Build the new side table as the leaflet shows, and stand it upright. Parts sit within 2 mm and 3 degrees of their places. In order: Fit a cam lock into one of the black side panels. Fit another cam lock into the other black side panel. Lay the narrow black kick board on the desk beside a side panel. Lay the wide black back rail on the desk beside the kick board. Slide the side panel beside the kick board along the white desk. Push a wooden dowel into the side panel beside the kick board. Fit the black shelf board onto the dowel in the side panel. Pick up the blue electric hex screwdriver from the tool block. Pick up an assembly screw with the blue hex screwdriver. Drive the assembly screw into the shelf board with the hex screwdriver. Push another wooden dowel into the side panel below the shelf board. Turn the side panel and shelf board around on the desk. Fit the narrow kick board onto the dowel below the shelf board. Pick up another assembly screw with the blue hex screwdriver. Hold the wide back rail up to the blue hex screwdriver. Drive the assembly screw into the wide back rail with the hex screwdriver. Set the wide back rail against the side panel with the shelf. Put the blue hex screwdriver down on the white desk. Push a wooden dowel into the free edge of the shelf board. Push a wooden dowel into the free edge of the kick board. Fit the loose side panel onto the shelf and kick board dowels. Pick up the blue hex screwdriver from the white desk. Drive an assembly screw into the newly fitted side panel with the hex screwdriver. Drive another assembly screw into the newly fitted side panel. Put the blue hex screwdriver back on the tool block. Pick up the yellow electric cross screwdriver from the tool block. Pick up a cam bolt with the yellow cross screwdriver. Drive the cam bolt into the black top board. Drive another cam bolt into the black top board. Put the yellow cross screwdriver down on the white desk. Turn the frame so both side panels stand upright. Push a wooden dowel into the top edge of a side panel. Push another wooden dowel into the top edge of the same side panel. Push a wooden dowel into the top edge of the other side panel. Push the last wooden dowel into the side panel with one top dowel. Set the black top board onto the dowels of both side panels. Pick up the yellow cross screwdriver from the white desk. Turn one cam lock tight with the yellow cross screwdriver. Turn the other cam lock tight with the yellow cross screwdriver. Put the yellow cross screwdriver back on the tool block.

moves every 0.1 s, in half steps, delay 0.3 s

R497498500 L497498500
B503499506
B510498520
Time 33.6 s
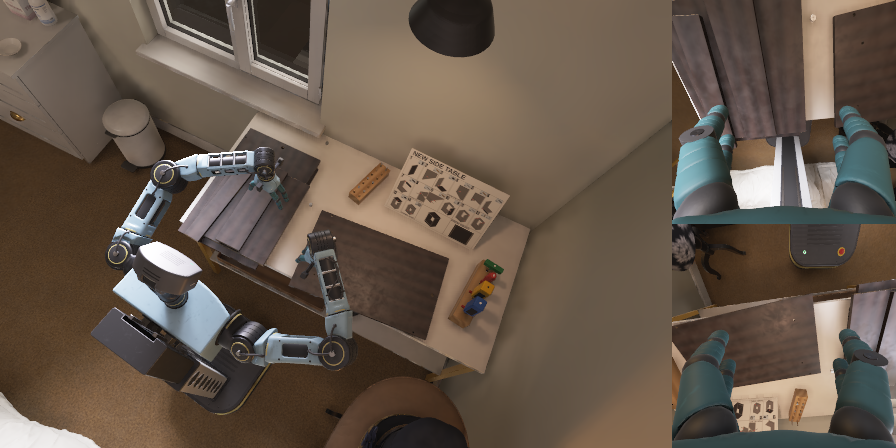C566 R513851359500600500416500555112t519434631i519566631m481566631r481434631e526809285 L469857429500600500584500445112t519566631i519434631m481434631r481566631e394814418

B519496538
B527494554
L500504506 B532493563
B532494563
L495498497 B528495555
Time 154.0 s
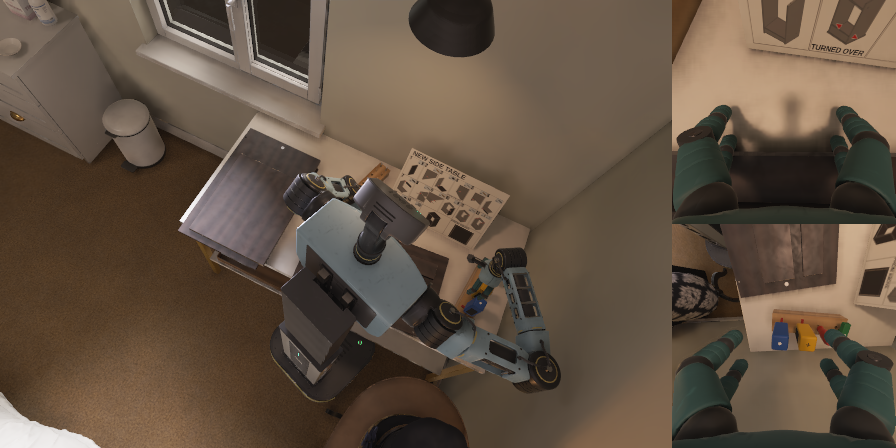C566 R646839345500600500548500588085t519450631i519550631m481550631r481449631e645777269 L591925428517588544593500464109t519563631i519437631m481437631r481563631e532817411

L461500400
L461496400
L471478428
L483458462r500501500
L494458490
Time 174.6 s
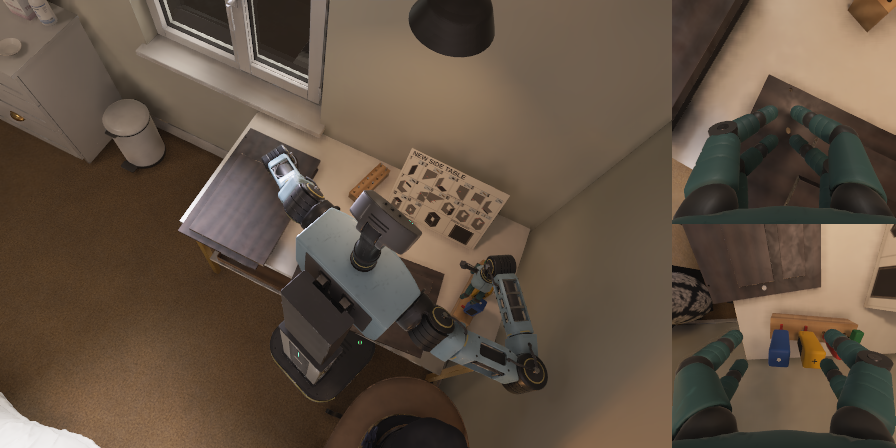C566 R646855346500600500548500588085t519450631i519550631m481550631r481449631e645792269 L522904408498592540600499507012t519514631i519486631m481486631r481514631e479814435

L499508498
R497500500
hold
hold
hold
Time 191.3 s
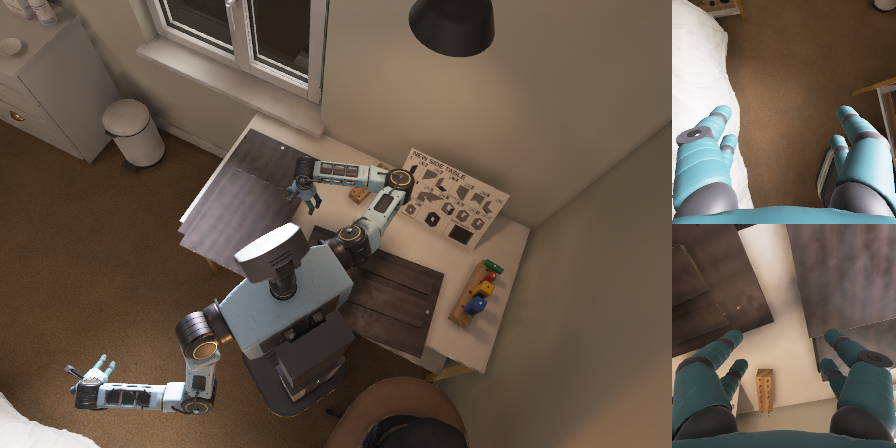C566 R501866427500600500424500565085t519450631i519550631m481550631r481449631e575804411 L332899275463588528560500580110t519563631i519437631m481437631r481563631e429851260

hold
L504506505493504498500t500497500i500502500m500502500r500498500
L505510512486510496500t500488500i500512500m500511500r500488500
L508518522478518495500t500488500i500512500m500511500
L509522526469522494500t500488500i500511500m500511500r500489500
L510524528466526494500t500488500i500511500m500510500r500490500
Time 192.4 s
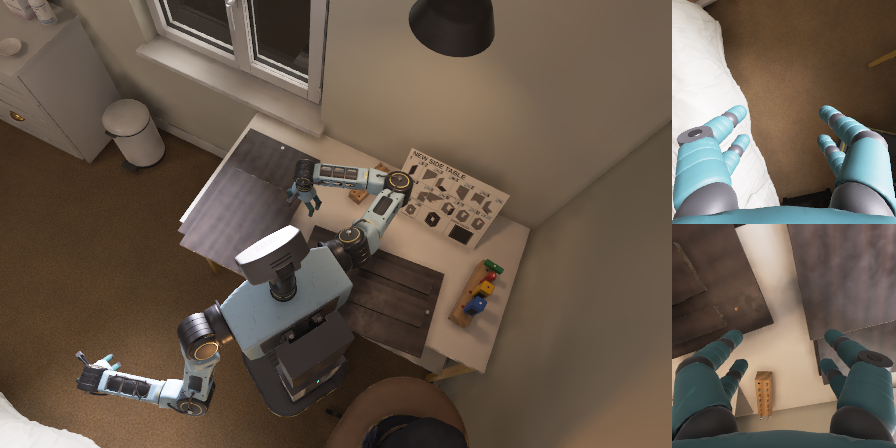C566 R501869427500600500424500565085t519450631i519550631m481550631r481449631e575808411 L334906280470594514572513568071t519542631i519455631m481454632r481546632e426854259

L504506523463532500500i500505500m500505500r500495500
L502502522464532501500t500496499i500506499m500505499r500495499
L500500521463532502500t500487497i500520495m500518495r500482495
L500498521464532504500t499500500i500501500m500501500r500499500
L497494521464532504500t500504501
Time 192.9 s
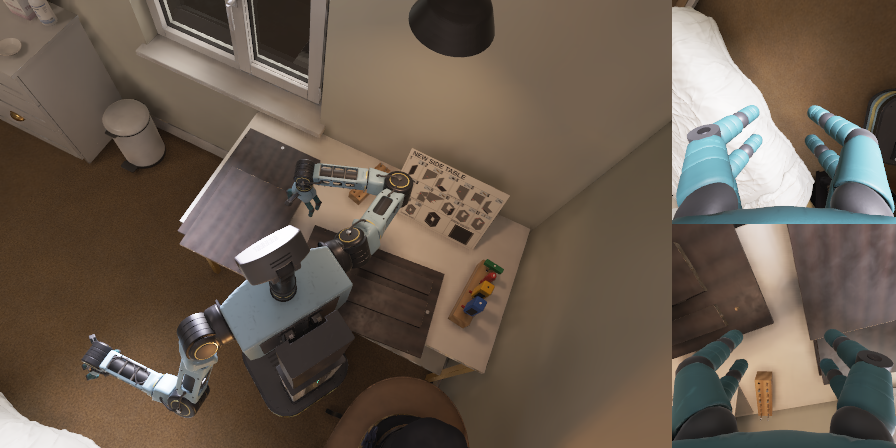C566 R501869427500600500424500565085t519450631i519550631m481550631r481449631e575808410 L335909285472596494585527545049t519532631i519467631m481468632r481532632e421853259

L495492519464532504500
L494488521464532507500
L492486522464532507500
L489484525465532508500
L489484525465532508500
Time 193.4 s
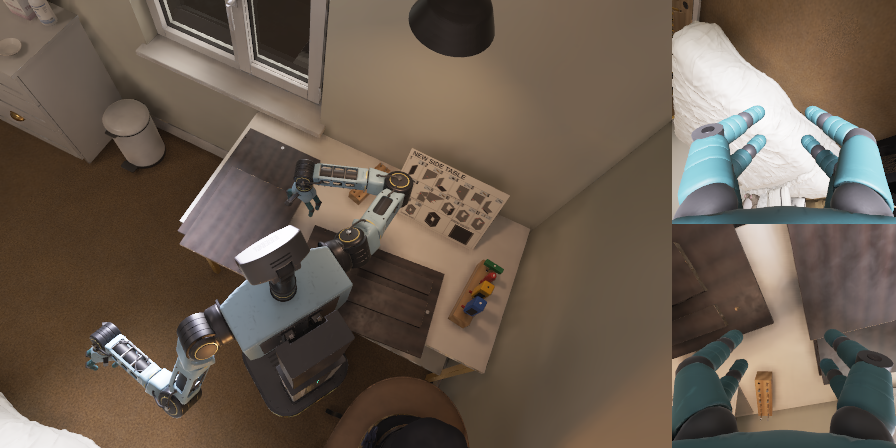C566 R501869427500600500424500565085t519450631i519550631m481550631r481449631e575808410 L335908290467591476591538516042t518530631i519471631m481471631r481529631e415851259

L488482526466532510500
L489478527466532510500
L488478529466532510500
L487474532466534513500
L486474533466534513500e468486509
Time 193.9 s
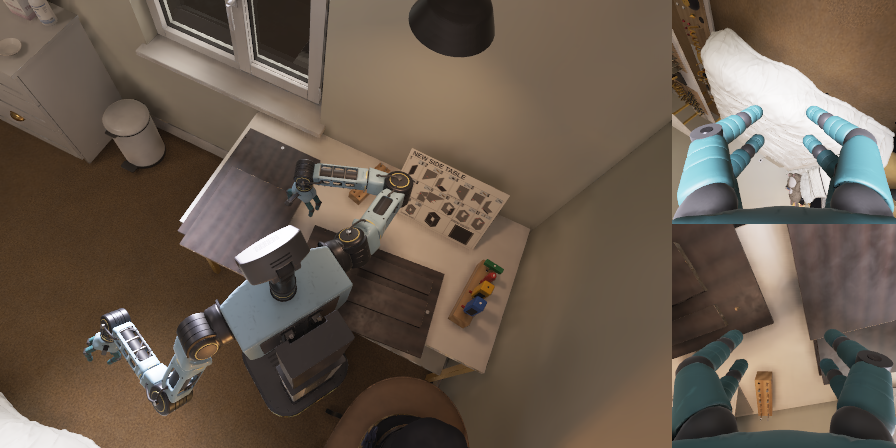C566 R501869427500600500424500565085t519450631i519550631m481550631r481449631e575808410 L332905294455581463589543485044t519531631i519470631m481469631r481530631e409849260

L487474534468534514500
L487472537468532514500
L488472539468532514500
L488470542466532515500
L489470543467532517500
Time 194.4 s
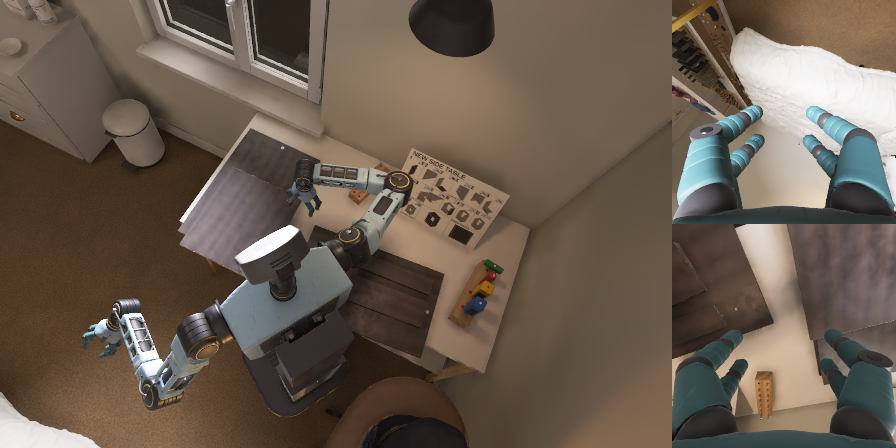C566 R501869427500600500424500565085t519450631i519550631m481550631r481449631e575808410 L329900301439567457578542455044t519531631i519470631m481469631r481530631e403847262

L490470545467534517500
L492470546470534517500
L494470549470534517500
L496468551470532520500
L498470554470532520500
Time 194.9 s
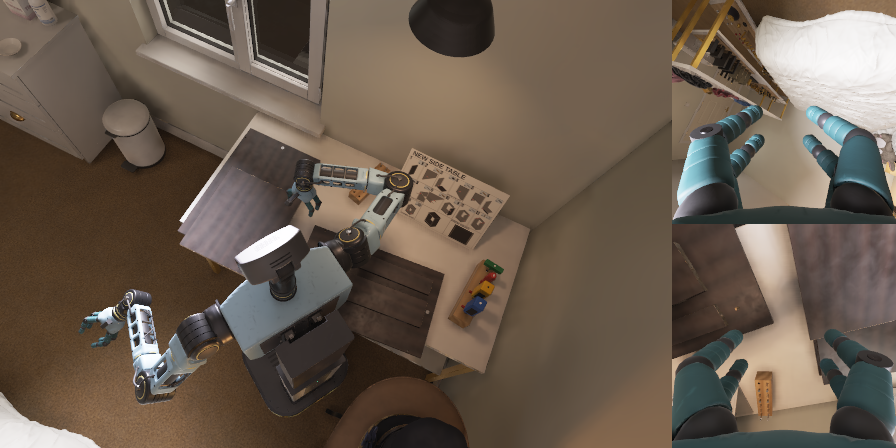C566 R501869427500600500424500565085t519450631i519550631m481550631r481449631e575808410 L326894310423549459561536429044t519531631i519470631m481469631r481530631e399845265

L499470555470532520500
L502470556470534520500
L505472556471534522500
L508472559471534522500
L508474556471532522500
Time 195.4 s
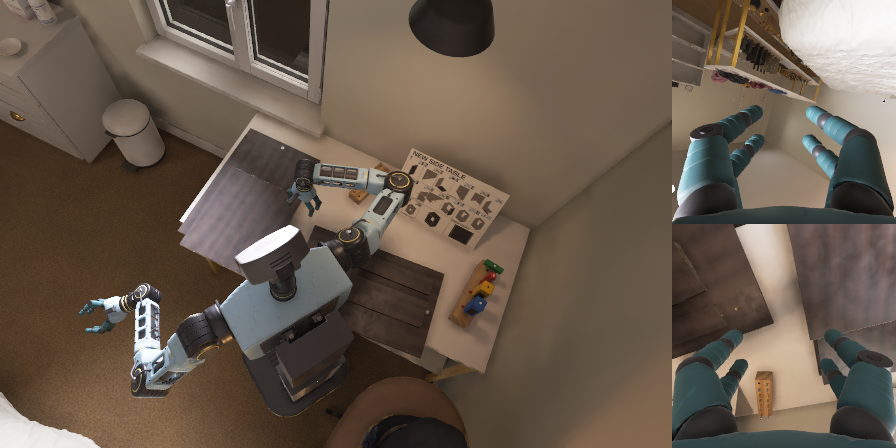C566 R501869427500600500424500565085t519450631i519550631m481550631r481449631e575808410 L325887321410530470538525411044t519531631i519470631m481469631r481530631e396845269

L508480540479522515500
L504490520489512509500
L502496506
hold
hold
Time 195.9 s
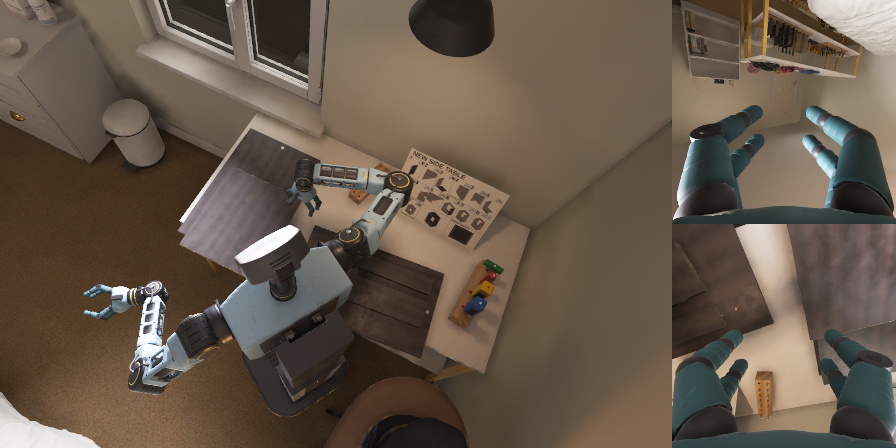C566 R501869427500600500424500565085t519450631i519550631m481550631r481449631e575808410 L325882333402512486515509401044t519531631i519470631m481469631r481530631e394844272

hold
hold
L500498497
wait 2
L507494518491510508500
L515488537482520515500
L521482556474530522500
L525480560474532525500
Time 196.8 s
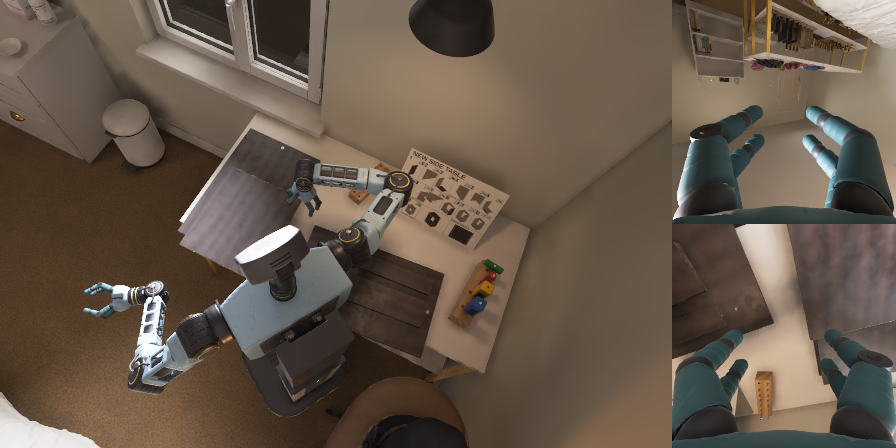C566 R501869427500600500424500565085t519450631i519550631m481550631r481449631e575808410 L325881334401510488513508401044t519531631i519470631m481469631r481530631e394844272

L527480563474534525500
L532484560474534525500
L536486561475534526500
L537490560473534527500
L540492560473534527500
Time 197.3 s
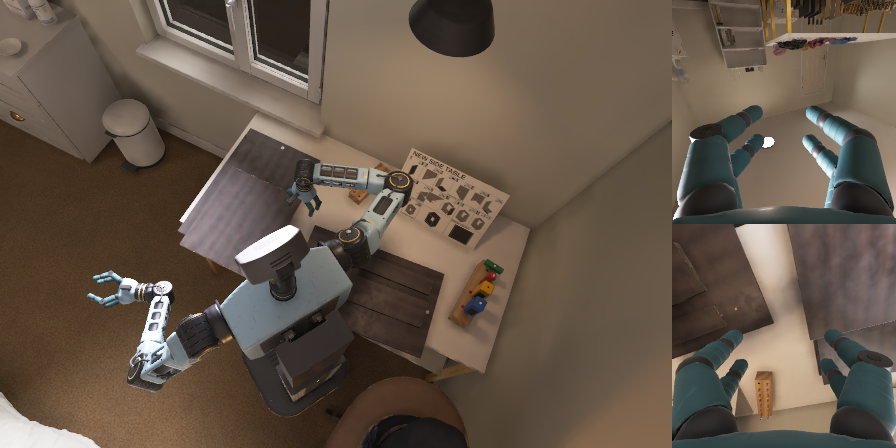C566 R501869427500600500424500565085t519450631i519550631m481550631r481449631e575808410 L330877345400495507493491401044t519531631i519470631m481469631r481530631e393844274

L543494558473534527500
L548498554476534528500
L551500551476534528500
L554502552476534528500e492498515
L554504549476532528500
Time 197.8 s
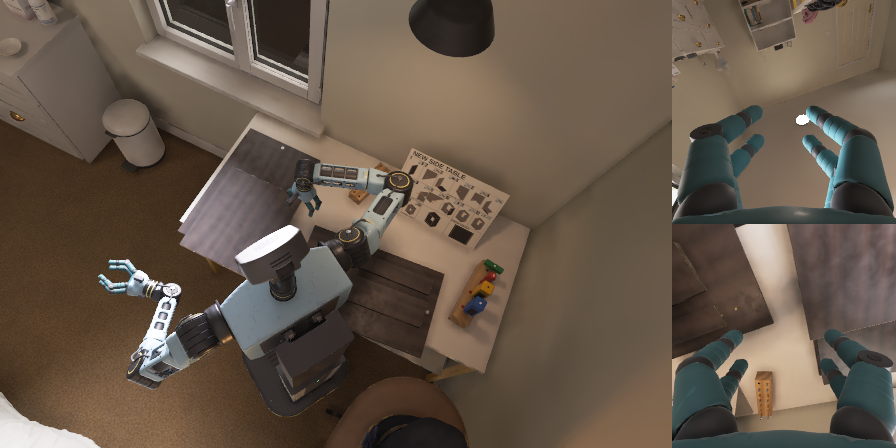C566 R501869427500600500424500565085t519450631i519550631m481550631r481449631e575808410 L338875359407481533474470408044t519531631i519470631m481469631r481530631e393845276

L557508546478534529500
L562514542478534529500
L562516540478534529500
L565518537478534529500
L567522533480534530500
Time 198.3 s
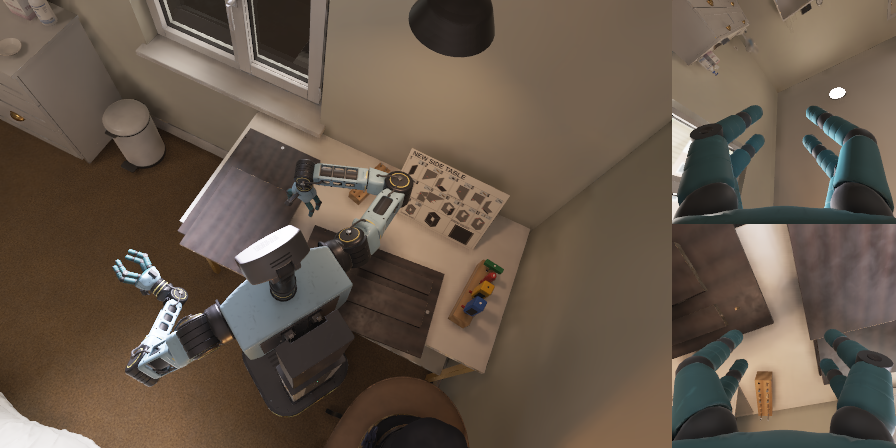C566 R501869427500600500424500565085t519450631i519550631m481550631r481449631e575808410 L349876370423471556463449422044t519531631i519470631m481469631r481530631e392844279

L568526529480536530500
L569532523480536530500
L569532520480534530500
L571536516480534530500
L571540511480534530500
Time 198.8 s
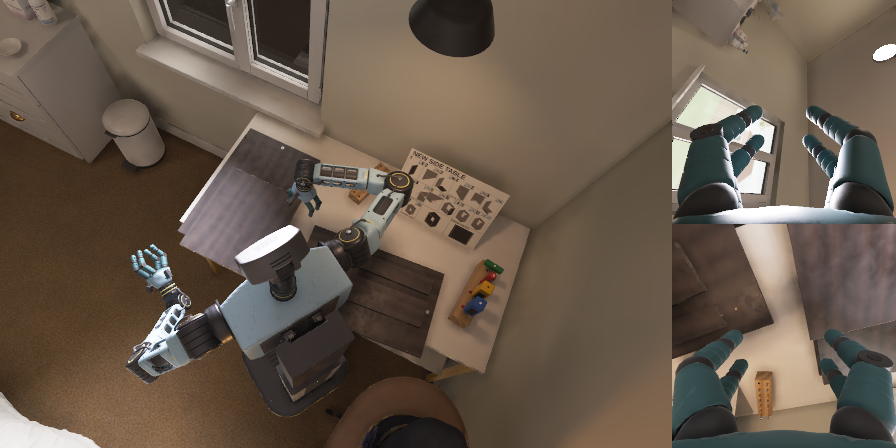C566 R501869427500600500424500565085t519450631i519550631m481550631r481449631e575808410 L363881378445467577459430441044t519531631i519470631m481469631r481530631e392845281

L570544506480536530500
L572546502483536530500
L571548498483536530500
L570552493483536530500
L568554488483538530500
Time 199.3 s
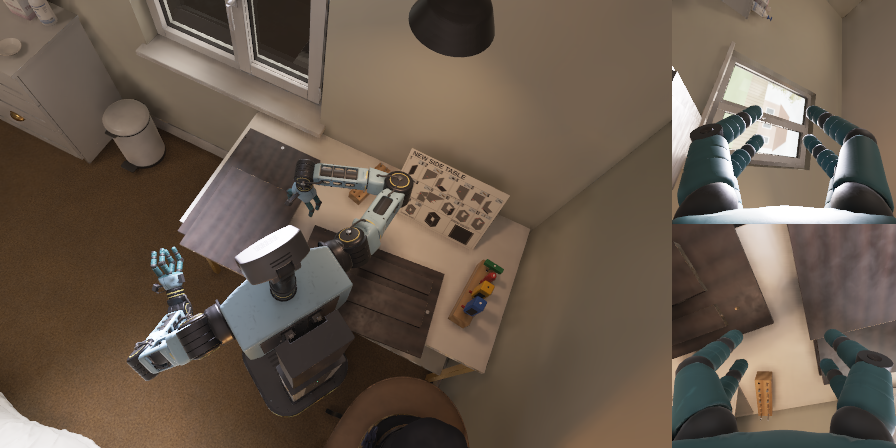C566 R501869427500600500424500565085t519450631i519550631m481550631r481449631e575808410 L378889381472470591463415461044t519531631i519470631m481469631r481530631e392845283

L566558482483538530500
L564560477483538530500
L565560474483536530500
L562564469485536528500
L559566461485538528500
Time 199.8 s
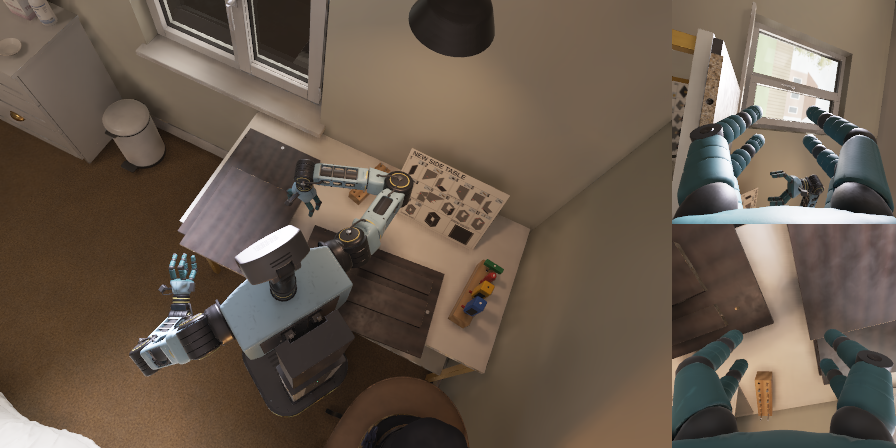C566 R501869427500600500424500565085t519450631i519550631m481550631r481449631e575808410 L393900380503478598475405480044t519531631i519470631m481469631r481530631e392846286

L552566456485538526500
L548562457486536524500
L542554470488530520500
L538540486491522518500
L532524510
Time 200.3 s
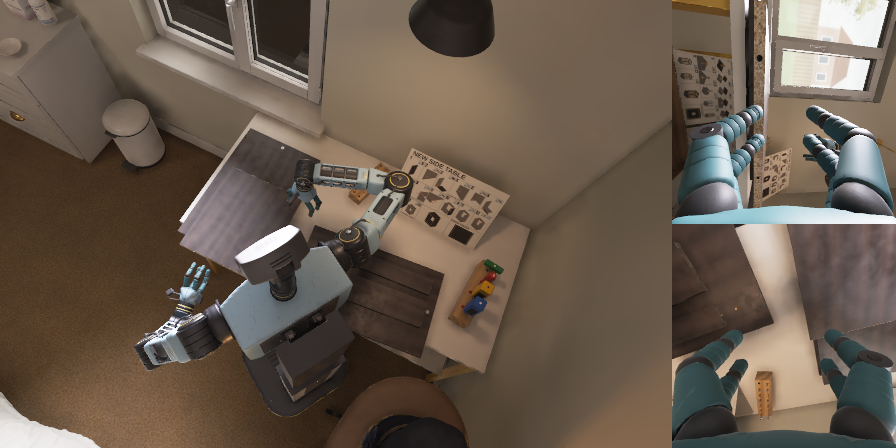C566 R501869427500600500424500565085t519450631i519550631m481550631r481449631e575808410 L406914373531492595491401494044t519531631i519470631m481469631r481530631e394848290

L527510527497506505500
L516502526
hold
hold
L500500500
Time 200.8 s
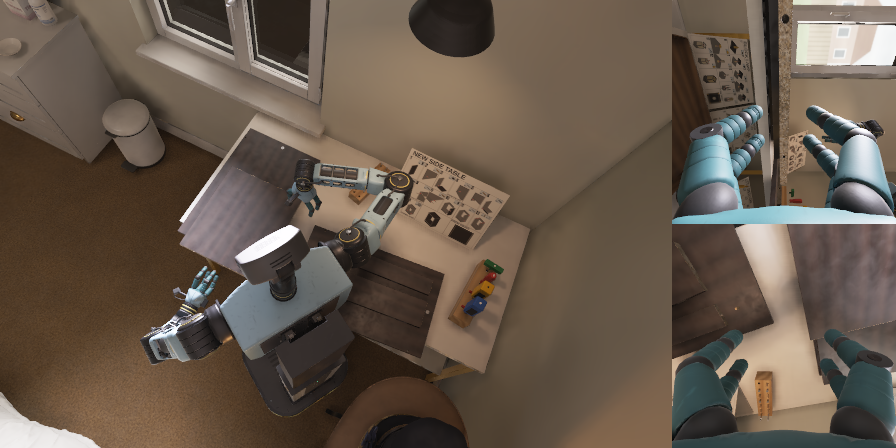C566 R501869427500600500424500565085t519450631i519550631m481550631r481449631e575808410 L413921372543500591500400500044t519531631i519470631m481469631r481530631e397850294

hold
hold
hold
L508498516t500495500i500505500m500506500r500494500
L518498534
L524496548t500495500i500505500m500506500r500494500
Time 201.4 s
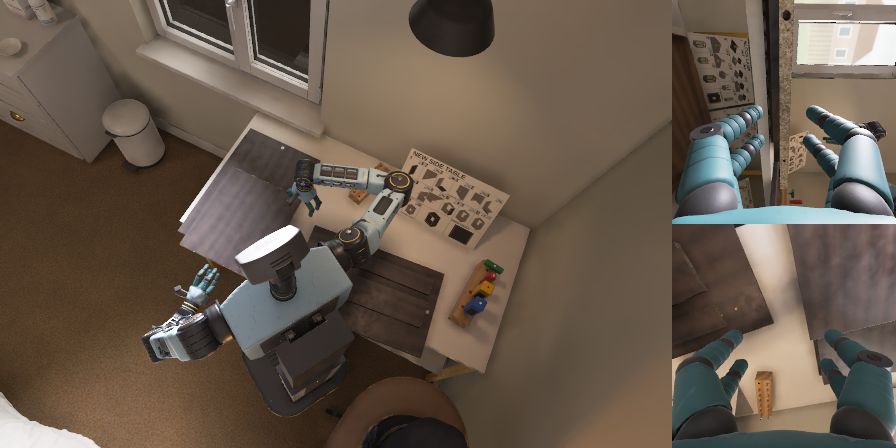C566 R501869427500600500424500565085t519450631i519550631m481550631r481449631e575808410 L413921374543500590500400500044t519531631i519470631m481469631r481530631e397850295

L525496549t500495500i500505500m500506500r500494500
L523498543t500499500i500502500m500502500r500498500
L520498536t500489497i500517495m500517495r500483495
L517498533t500499499i500502499m500503499r500497499
L516498528t500489497i500517494m500517494r500483494
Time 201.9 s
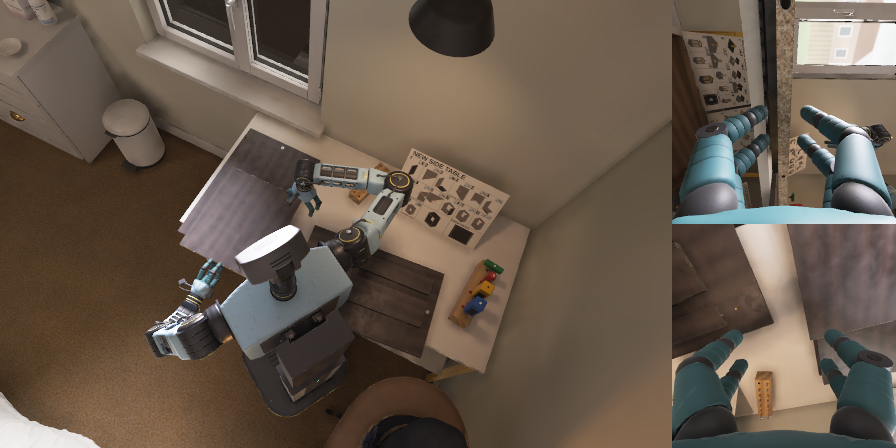C566 R501869427500600500424500565085t519450631i519550631m481550631r481449631e575808410 L417921381543500590500400500031t519524631i519476631m481477631r481523631e399851299

L512500521t500502502i500495502m500494502r500506502
Lt500503502m500493502r500507502
L504498505i500491503m500491503r500509503
Li500496501m500496501r500504501
hold
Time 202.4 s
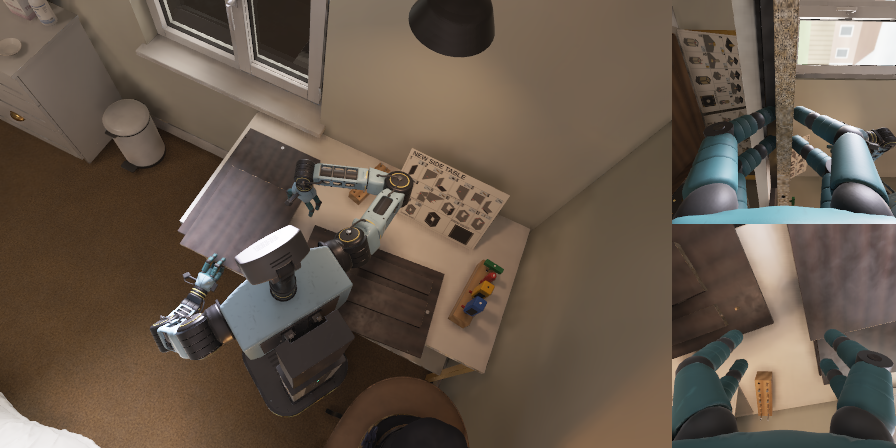C566 R501869427500600500424500565085t519450631i519550631m481550631r481449631e575808410 L420921387543500590500400500017t519517630i519484629m481484630r481516630e402852303

hold
Lt500494500i500505500m500506500r500494500
hold
Lt500494500i500505500m500506500r500494500
Lt500494500i500505500m500506500r500494500
Lt500494500i500505500m500506500r500494500
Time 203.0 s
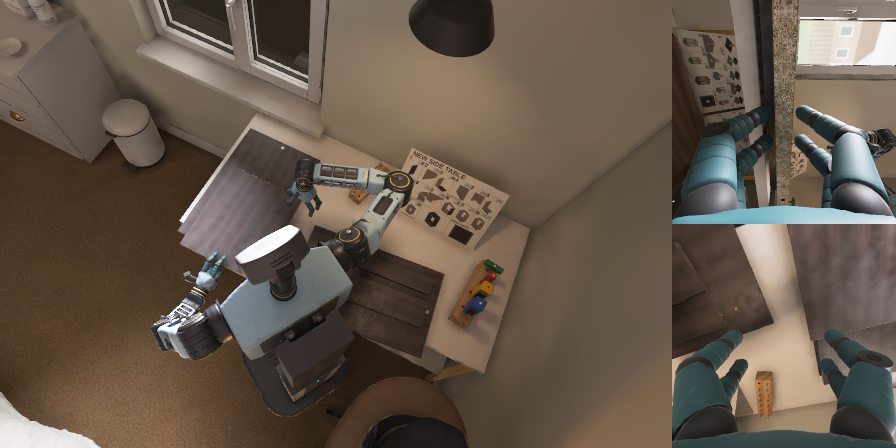C566 R501869427500600500424500565085t519450631i519550631m481550631r481449631e575808410 L420921388543500590500400500024t519520631i519480631m481480631r481520632e402852304

Lt500499500i500505500m500501500r500496500
Lt500491496i500512495m500513494r500487494
Lt500475486i500534479m500535478r500465478
Lt500464474i500547458m500548457r500452456
Lt500462470i500549451m500550449r500451449
Lt500463471
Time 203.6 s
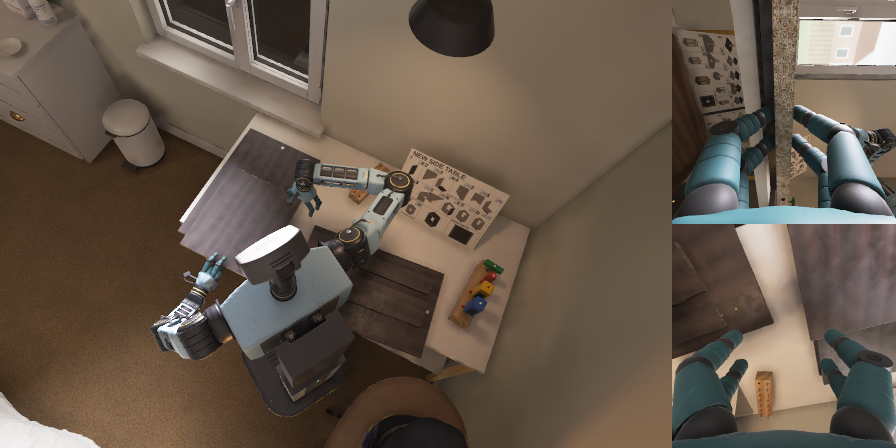C566 R501869427500600500424500565085t519450631i519550631m481550631r481449631e575808410 L420921388543500590500400500012t519514632i519486632m481485632r481514632e402852304

Lm500549450r500452450
hold
L500500497500500500500
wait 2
L497476497494500502500
L497450497487500506500
L495414494479500510500
L497390490475500513500
L494376484472500513500
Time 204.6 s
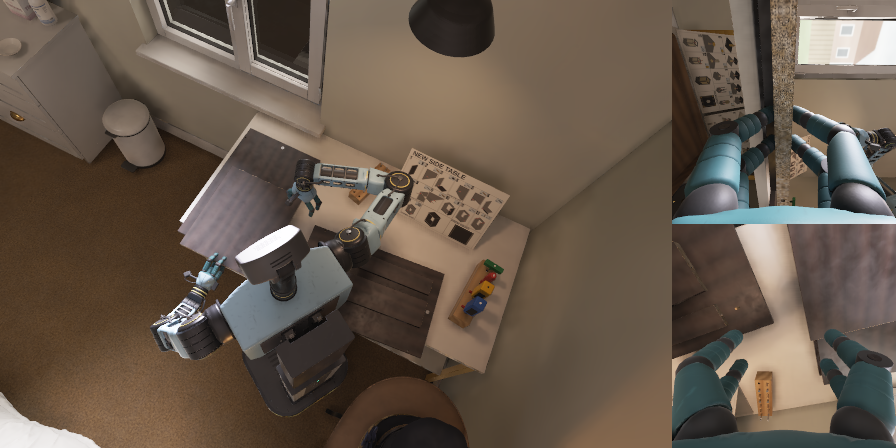C566 R501869427500600500424500565085t519450631i519550631m481550631r481449631e575808410 L420920388543501590501400501007t519511630i519487631m481487631r481511631e401852303

L495366481470502514500t500464473r500453452
L493364480470502514500
L494366477470502514500
L494370477470502514500
L494370477470502514500
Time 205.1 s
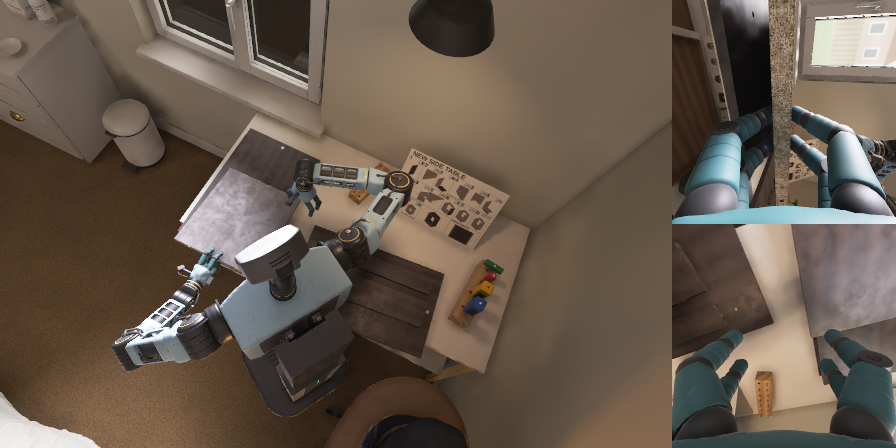C566 R501869427500600500424500565085t519450631i519550631m481550631r481449631e575808410 L419902386541522588509402520007t519511630i519487631m481487631r481511631e381834287

L493372480468500514500
L496372483466500515500
L498376486466500515500
L502380490466502515500i500549450
L506388495466502515500
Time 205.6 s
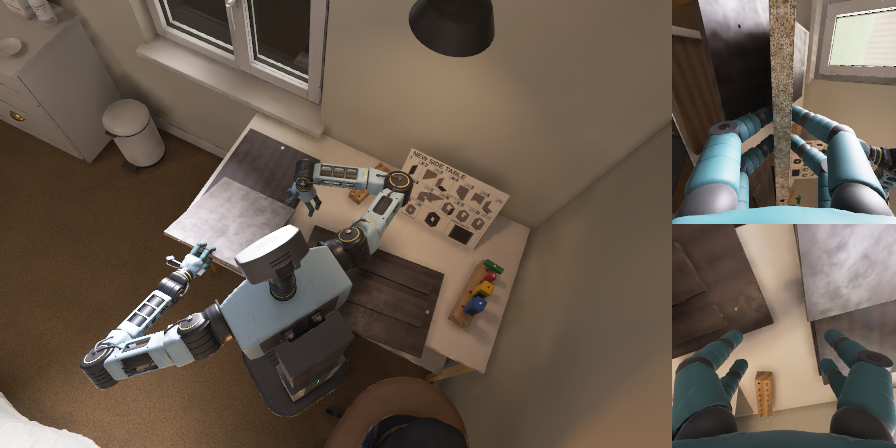C566 R501869427500600500424500565085t519450631i519550631m481550631r481449631e575808410 L417877382538547580520412542007t519511630i519487631m481487631r481511631e373814275

L508392501466502515500
L512398511466502515500
L515400518466502515500
L520406530464502517500
L523412540464500517500
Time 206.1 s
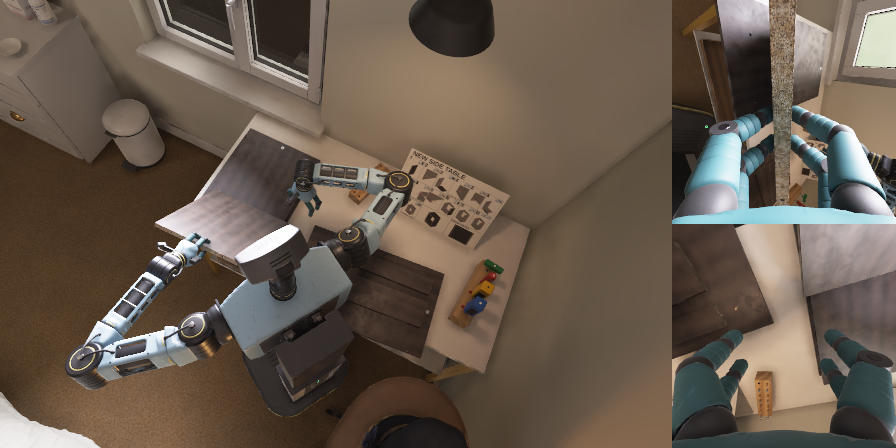C566 R501869427500600500424500565085t519450631i519550631m481550631r481449631e575808410 L416855380530570565530428563007t519511630i519487631m481487631r481511631e371802274

L531418555464500517500e502458649
L537426569466500518500
L544432581466500518500
L549442589467500517500
L553450597469500516500
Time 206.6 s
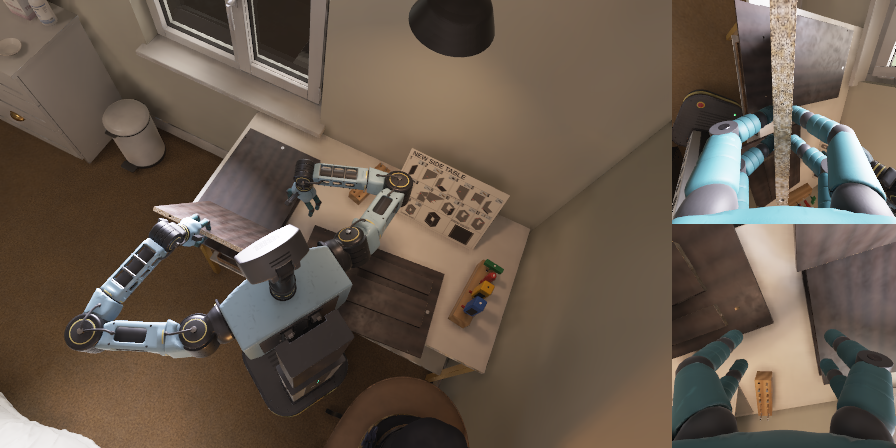C566 R501869427500600500424500565085t519450631i519550631m481550631r481449631e575808410 L419839386522587544537451579007t519511630i519487631m481487631r481511631e369797296

L555458600470500514500
L555466603470500514500
L554472601472498516500t500465474i500549449m500550449
L550476597473500515500
L546476586476500512500
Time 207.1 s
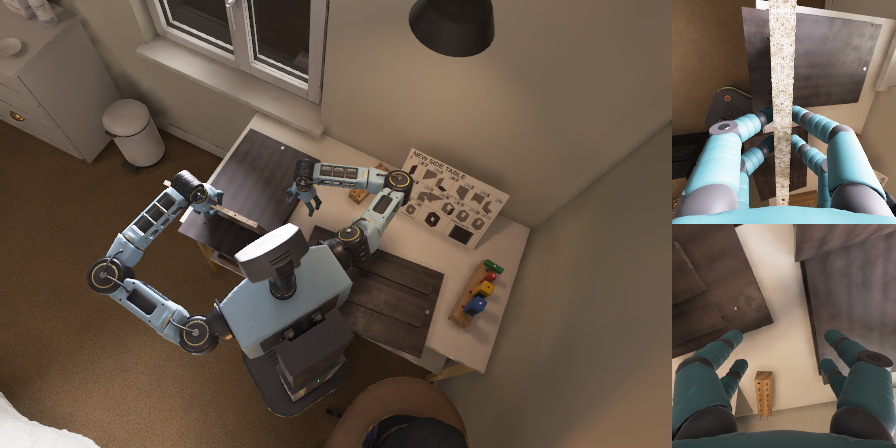C566 R501869427500600500424500565085t519450631i519550631m481550631r481449631e575807410 L428829405511597521542477588007t519511630i519487631m481487631r481511631e380787330

L533460558484500508500
L520442530
L506428508
L499428498
L498448494
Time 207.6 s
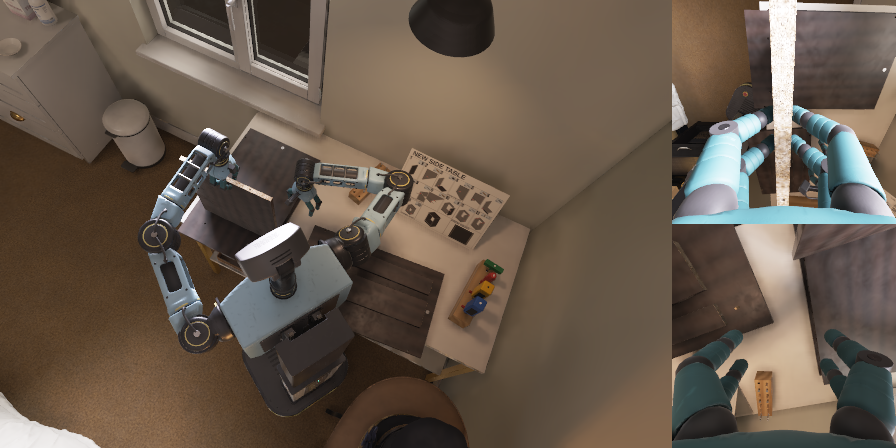C566 R501869428500600500424500565085t519450631i519550631m481550631r481449631e575807410 L437825424501600499543500590007t519511630i519487631m481487631r481511631e409782353

L499468496
hold
hold
hold
hold
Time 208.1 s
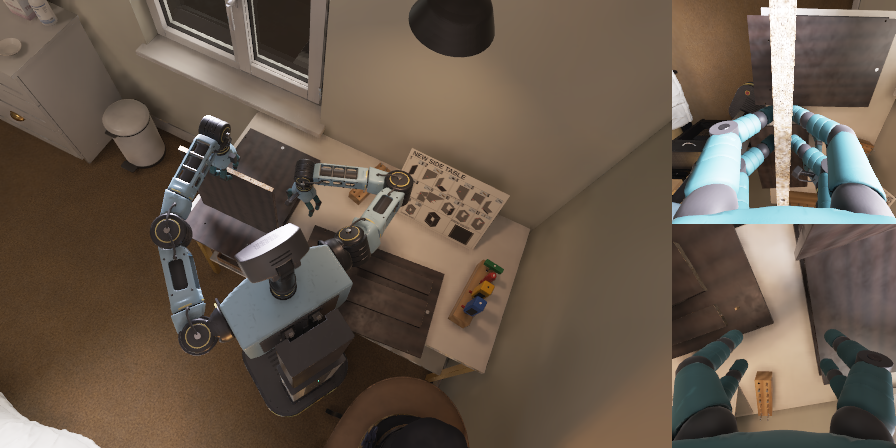C566 R501869427500600500424500565085t519450631i519550631m481550631r481449631e575807410 L438815426500600499543500590007t519511630i519487631m481487631r481511631e415777355

R500494494 L498488491
R500484494e497492503 L501478492e511484501
R502468496e497476503 L502460493e511468501
R500450497e497460503 L502442493e511452501
R500434497e497448503 L499426493e513442503
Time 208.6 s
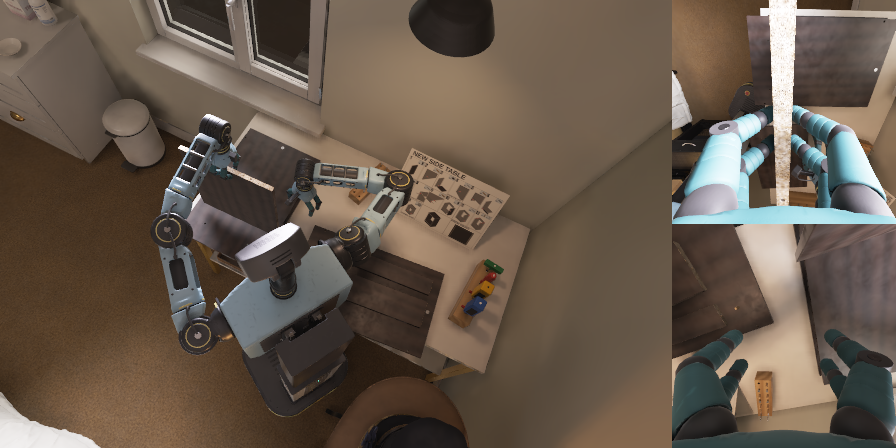C566 R501869427500600500424500565085t519450631i519550631m481550631r481449631e575807410 L438815426500600500543500590007t519511630i519487631m481487631r481511631e415776355

R499434496e497446503 L499428493e511440501
R499436496e497446503 L499430493e513440503
R499442496e497448503 L499436493e510444502
R500444497e497448503 L499438493t499465475i500548448e510446502
R502450496e497452503 L499442493e507450502
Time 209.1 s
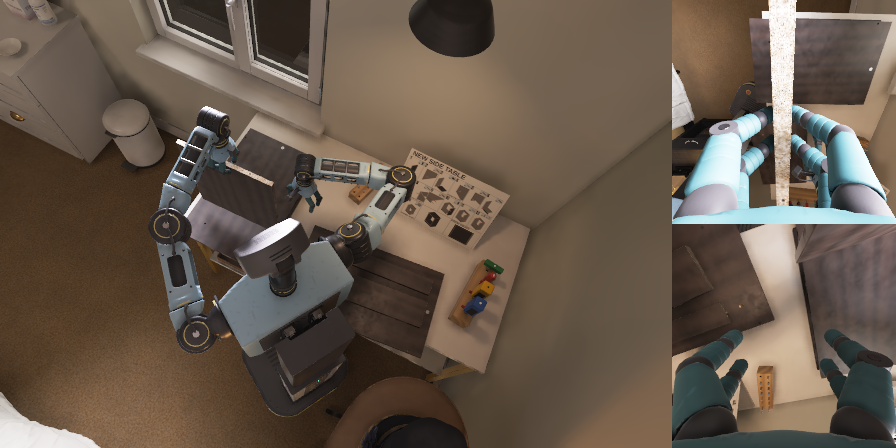C566 R501860427500600500424500565085t519450631i519550631m481550631r481449631e576799410 L438805426500600499543500590007t519511630i519487631m481487631r481511631e416768354

R500452494e498454501 L499444493e507450502
R500452494e496454501 L501442492e507450502
R500450494e496452501 L501442492e507448502
R500450494e496452501 L501442492e505448503
R500458494e496452501 L499452493e503452503
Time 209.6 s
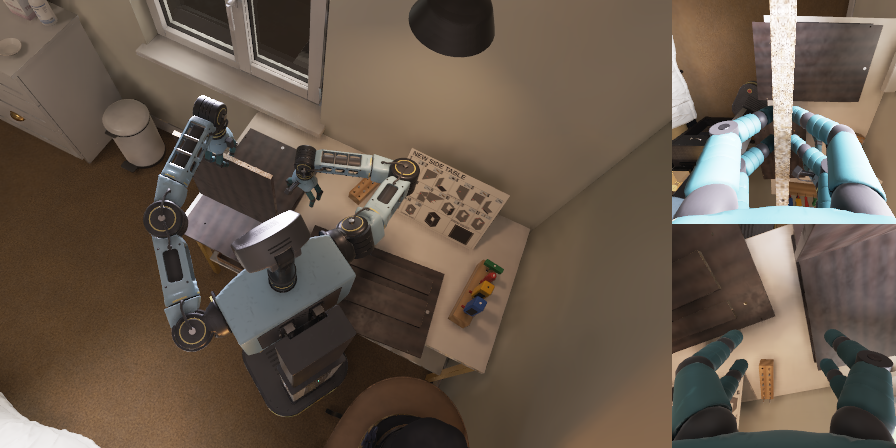C566 R501849427500600500424500565085t519450631i519550631m481550631r481449631e576789410 L438795427500600499543500590007t518511630i519487631m481487631r481511631e416757354

R499472496 L499466493
hold
hold
hold
hold
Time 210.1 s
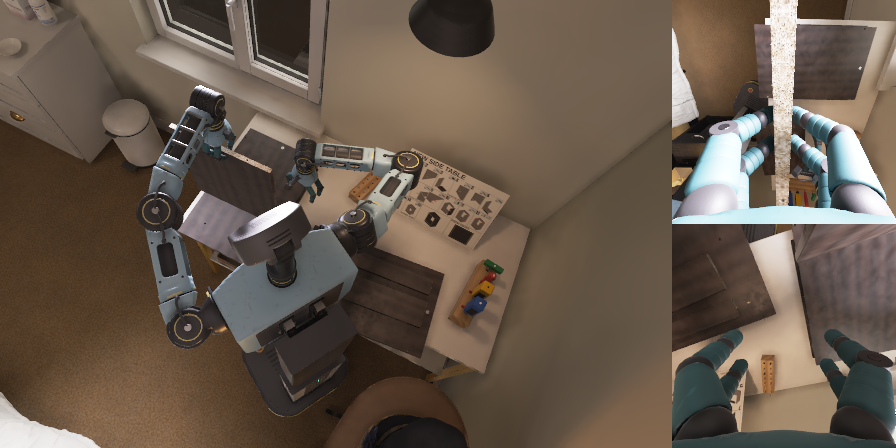C566 R501840427500600500424500565085t519450631i519550631m481550631r481449631e576779410 L438786426500600500543500590007t518511630i519487631m481487631r481511631e416748354

hold
hold
B501500495
B502499484
R502498496 B504498469
B506497455
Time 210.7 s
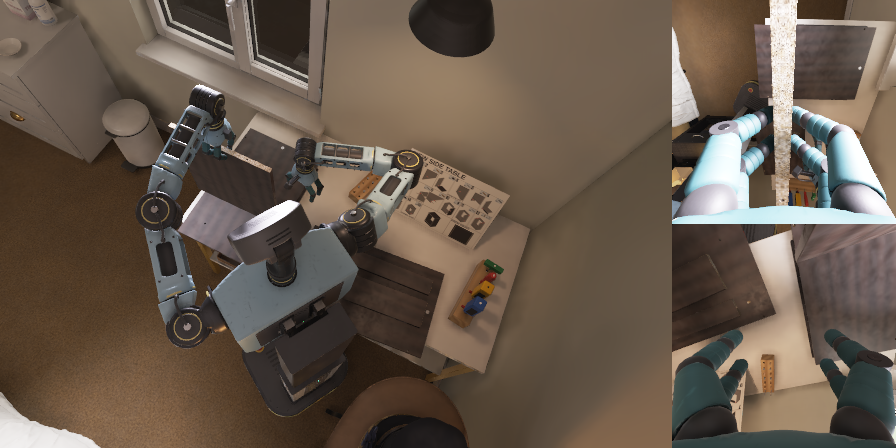C566 R501840427500600500424500565085t519450631i519550631m481550631r481449631e575778410 L438786427500600500543500590007t518511630i519487631m481487631r481511631e416747354

B507497444
B508496434
B509495427
L499488490 B510495422
B510495420
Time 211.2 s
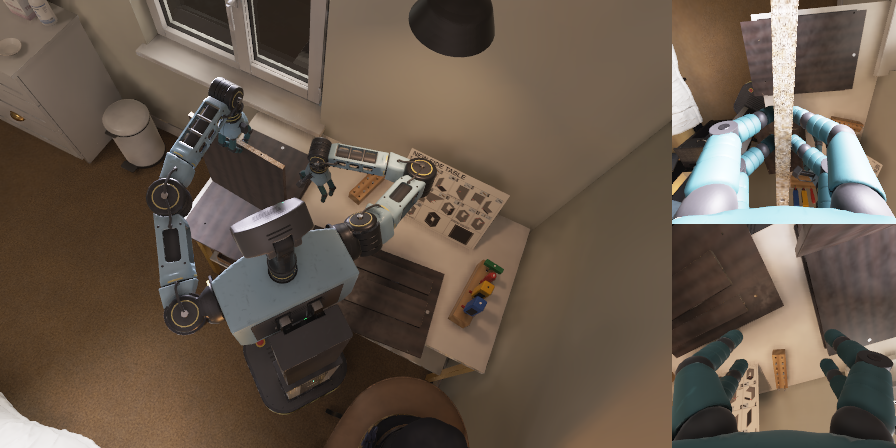C566 R514840428500600500432500573085t519450631i519550631m481550631r481449631e587778402 L452786435500600499554501584007t518511630i519488631m481487631r481511631e422747366

B510495421
B509495426
B508496433
Lt501465476i500548447m500549448 B507497442
B506498453
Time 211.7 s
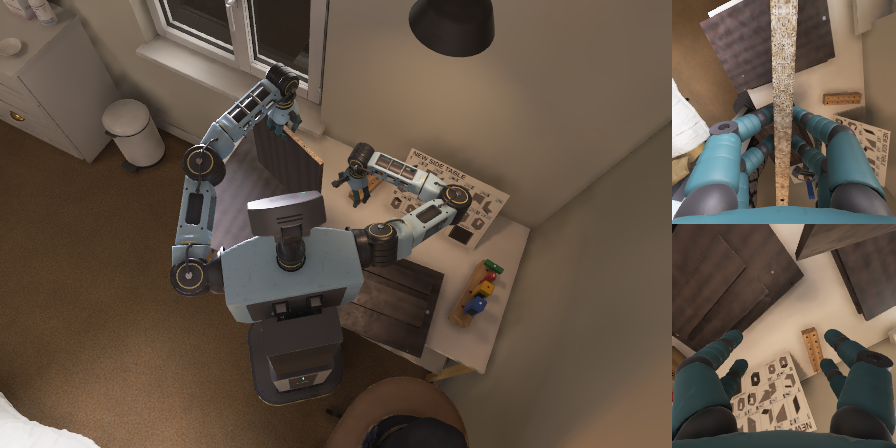C566 R546840424500600500454500589085t519450631i519550631m481550631r481449631e609778380 L488786448500600499574500567007t518511630i519488631m481487631r481511631e440747390

B505498466
B503499480
hold
hold
hold
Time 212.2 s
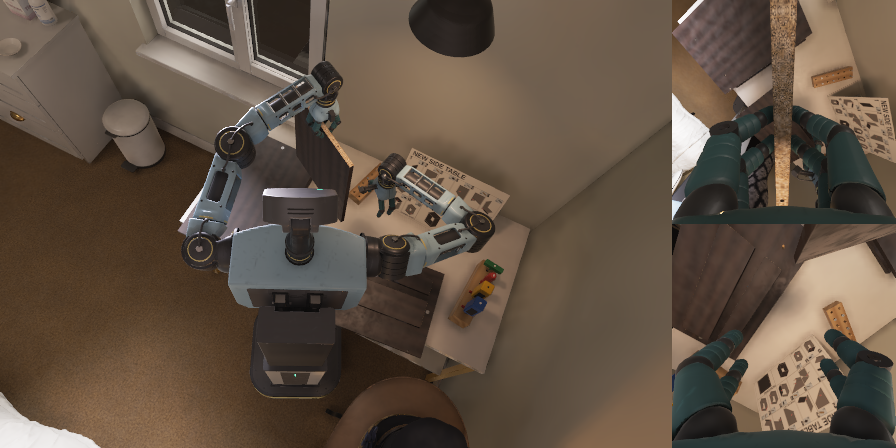C566 R567840416500600500472500596085t519450631i519550631m481550631r481449631e620778361 L515785450500600500586500551007t519511630i519488631m481488631r481511631e455747403

hold
hold
hold
hold
hold
